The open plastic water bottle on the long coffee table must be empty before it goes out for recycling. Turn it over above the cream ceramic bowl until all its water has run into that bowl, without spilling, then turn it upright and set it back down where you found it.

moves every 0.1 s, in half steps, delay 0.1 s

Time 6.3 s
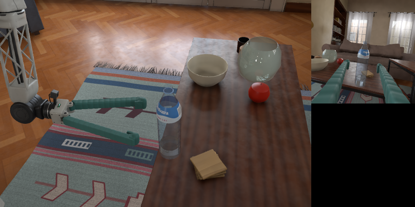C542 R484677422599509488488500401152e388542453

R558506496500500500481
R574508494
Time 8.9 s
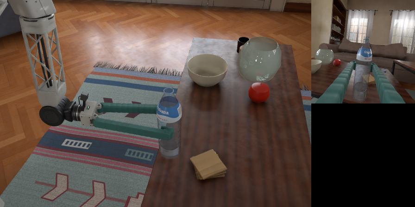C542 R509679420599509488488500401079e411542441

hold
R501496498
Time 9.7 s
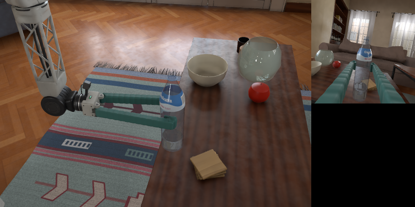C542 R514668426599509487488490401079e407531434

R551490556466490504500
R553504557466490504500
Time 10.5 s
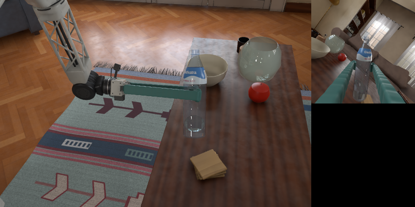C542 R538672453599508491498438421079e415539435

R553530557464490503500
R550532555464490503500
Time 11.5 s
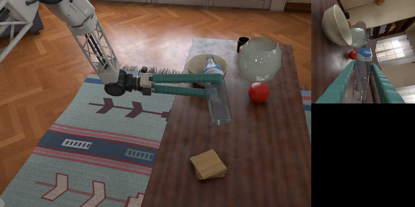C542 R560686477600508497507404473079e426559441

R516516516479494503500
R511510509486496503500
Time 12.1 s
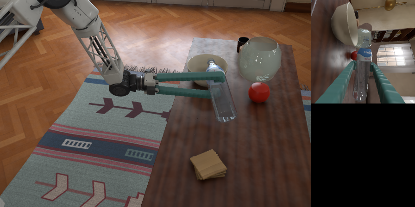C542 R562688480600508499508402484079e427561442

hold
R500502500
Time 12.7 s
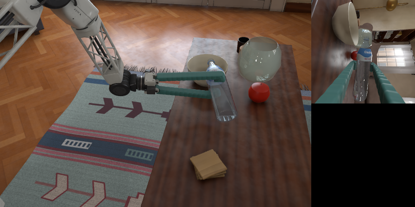C542 R563687480600508499508401490079e427561441

R509490497481494499500
R509492497482496502500
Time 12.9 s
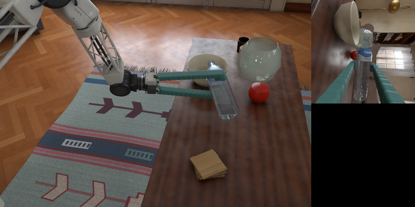C542 R564686479600508501508400497079e428560440

R508492498484496502500
R506492499487498501500
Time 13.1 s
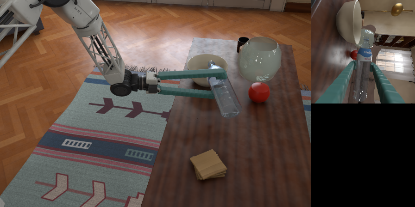C542 R565685480600509501509400502079e428559439

R506494499488498499500
R504494501491498499500
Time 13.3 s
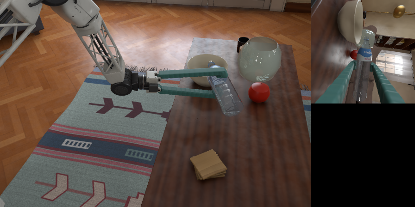C542 R565684480600509502509401507079e428558438

R504494501491498499500
R504492501491498499500
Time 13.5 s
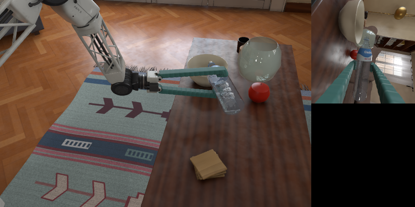C542 R565683480600508502508401510079e429558438

R504494501491498499500
R504494501492498502500
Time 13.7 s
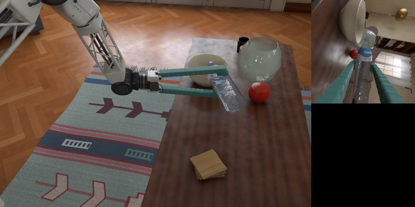C542 R566683480600508503508401513079e429557438

R505492503492498502500
R505492503493498500500
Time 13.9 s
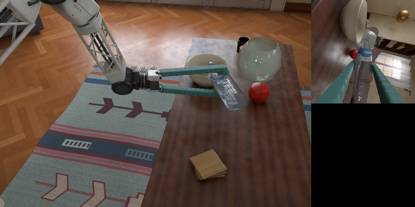C542 R566682480600509503508402517079e429556437

R505494503491498499500
R503492502491496499500
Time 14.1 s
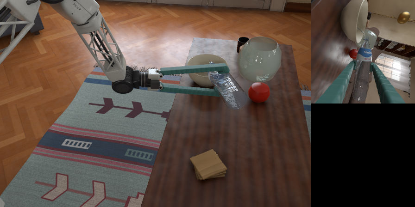C542 R567681481600508504507402521079e429556437

R503492502493496500500
R504492501493498500500
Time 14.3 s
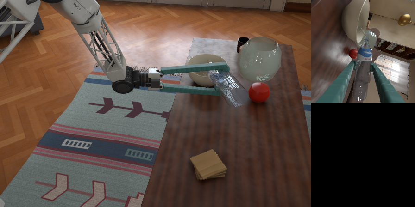C542 R567679481600508505507403523079e429555436

R505494503493498500500
R505494503493498500500
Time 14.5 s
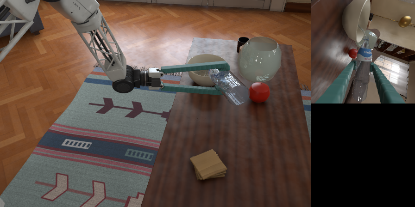C542 R568679481600508505507404526079e429554435

R505492503493498500500
R505492503491498499500
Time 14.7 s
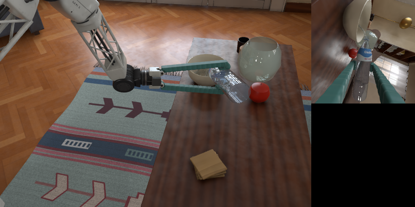C542 R568678482600508505506404529079e429553435

R505492503491498499500
R504490505491498499500
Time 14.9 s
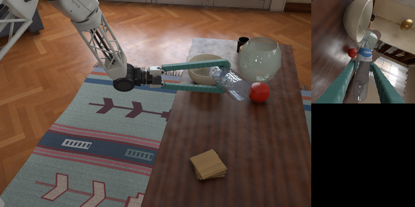C542 R568677482600508506506406533079e429553435

R504488505491498499500
R506486506488496499500
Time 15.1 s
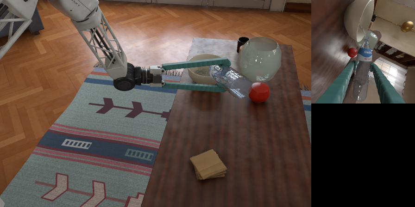C542 R569675483600508506505407536079e429552434

R508484510486496500500
R508478517479494498500
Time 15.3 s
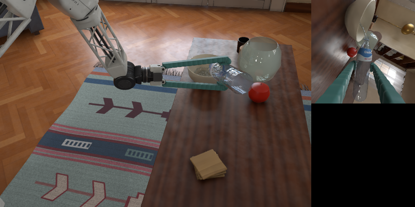C542 R570673484599508507504410543079e429550433

R508472524474494499500
R508466534471492497500
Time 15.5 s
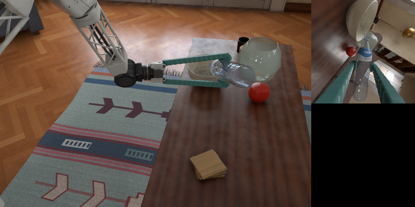C542 R570670486599508508503413550079e428549433

R509462544466490497500
R504462551465490495500
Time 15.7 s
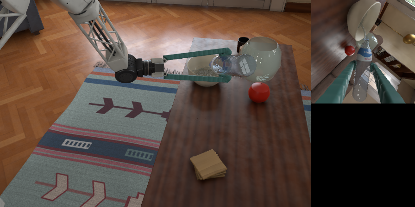C542 R571666491599508510500421561079e427547432

R502462554465490495500
R500466553467490495500
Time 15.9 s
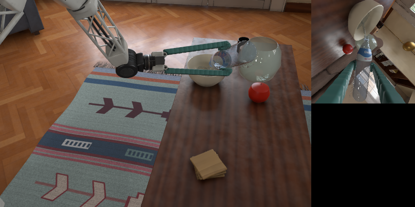C542 R571661497599507512496430571078e425545432

R501474549470490494500
R500482536476492496500
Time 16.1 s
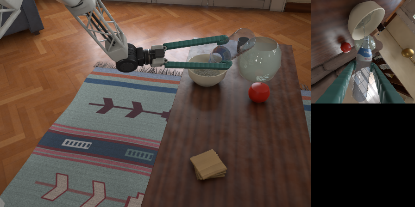C542 R571658504599507515492440580078e423544433

R500492522485496497500
R501498510
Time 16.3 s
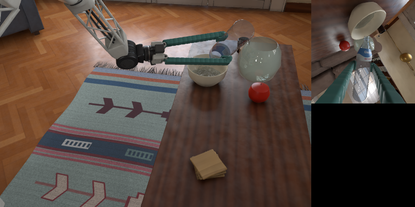C542 R571657506599507516491444582078e423544433

R502500504498498499500
hold
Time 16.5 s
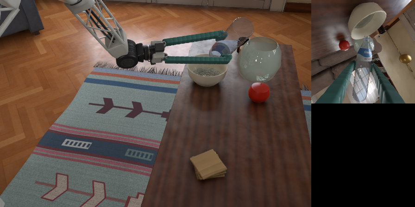C542 R571656506598507516490444583078e423544433

hold
R501504498
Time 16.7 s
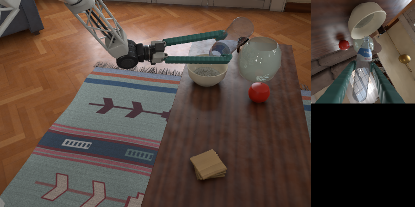C542 R571656506598507516490444582078e423544433

hold
hold
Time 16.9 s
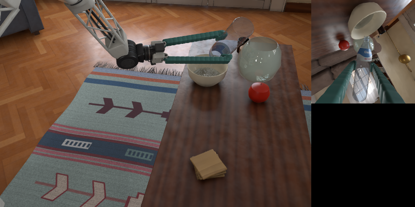C542 R571657506598507516490444582078e423544433

R501502498
hold
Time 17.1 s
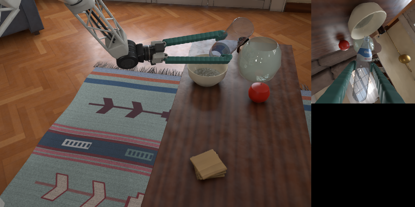C542 R571657506598507516490444582078e423544433

hold
hold
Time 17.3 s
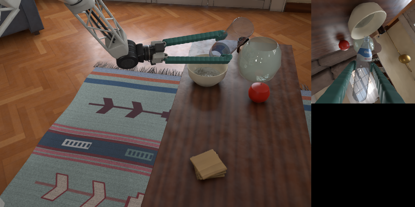C542 R571657506598507516490444582078e423544433

hold
hold
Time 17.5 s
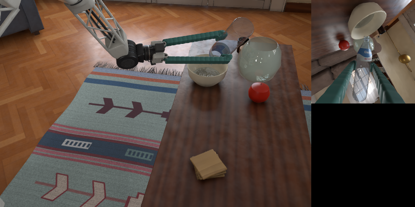C542 R571657506598507516490444582078e423544433

hold
hold
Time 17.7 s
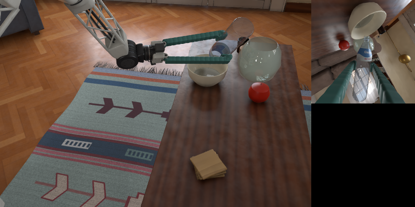C542 R571657506598507516490444582078e423544433

hold
hold
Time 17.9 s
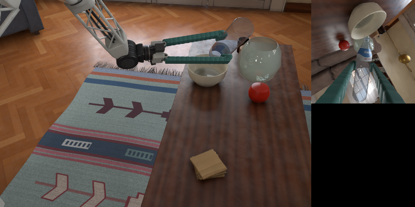C542 R571657506598507516490444582078e423544433

hold
hold
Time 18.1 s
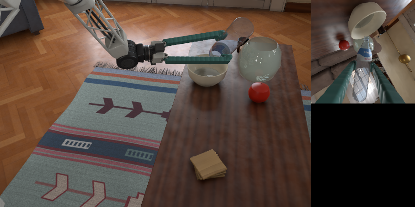C542 R571657506598507516490444582078e423544433

hold
hold
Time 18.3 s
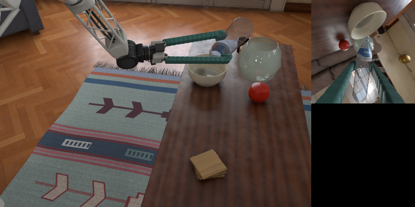C542 R571657506598507516490444582078e423544433

hold
hold
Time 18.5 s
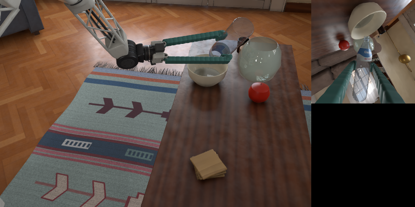C542 R571657506598507516490444582078e423544433

hold
hold
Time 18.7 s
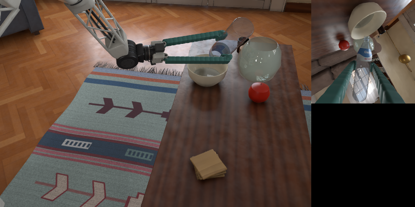C542 R571657506598507516490444582078e423544433

R500502493504502501500
R501502484511504502500
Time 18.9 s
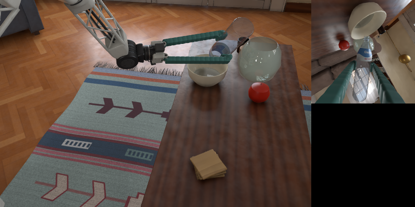C542 R571656505599507516491442581078e423544433

R502502475521504505500
R502502465530506506500
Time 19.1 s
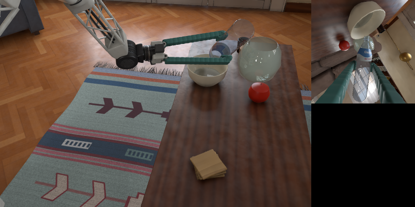C542 R571656503599507515493437578078e423543432

R501502455540508505500
R499500451549510506500
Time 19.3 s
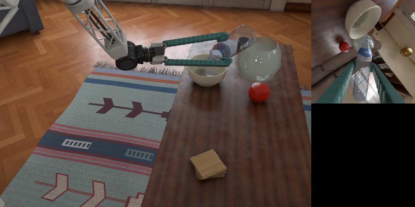C542 R571656498599507514496427568078e423542431

R495500453553512507500
R492500458553512507500
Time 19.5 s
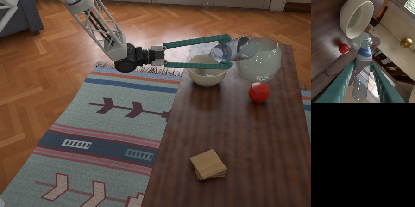C542 R570656493599507512500414552078e423540429

R488502461553512507500
R481502461554512505500
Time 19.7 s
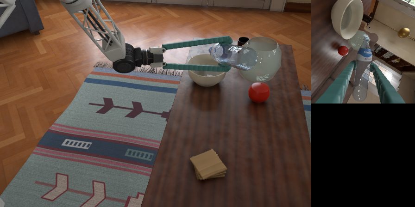C542 R568656488599508509505404529078e423539429

R471502461553512504500
R464502461553512504500
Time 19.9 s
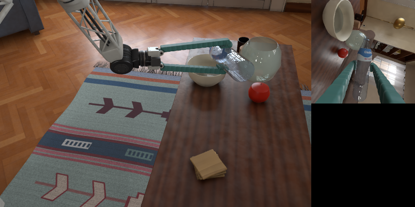C542 R565656484599508507507401509078e421537428

R461502457554512502500
R459504450554512502500
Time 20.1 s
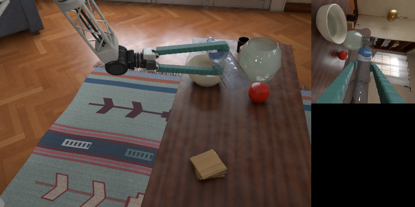C542 R560656479600508505508401488078e419535428

R456506444554512502500
R450506438554514502500
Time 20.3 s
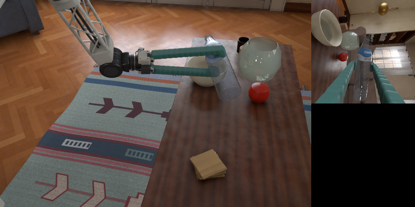C542 R555656473600508503509406468078e418533428

R443508430555514501500
R436510426553514500500
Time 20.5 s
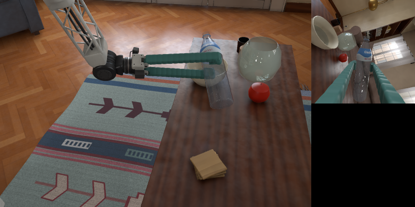C542 R550657467600508501508412453078e415530427

R434512422552514499500
R433512421550514500500
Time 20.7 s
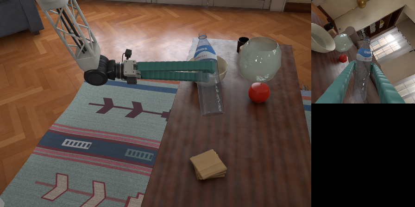C542 R543658459600508500506423437078e413528427

R434512419549514499500
R434514419547514498500
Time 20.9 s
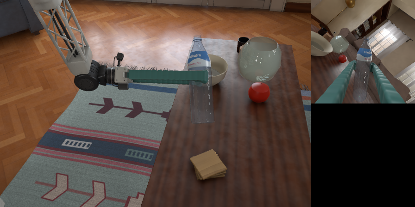C542 R535659451600509498504436423078e411526426

R434520419545514497500
R433522421545514497500
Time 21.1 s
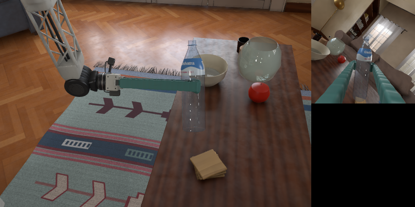C542 R526661440600509496500455411078e410526427

R434526422545516497500
R436530423545516497500
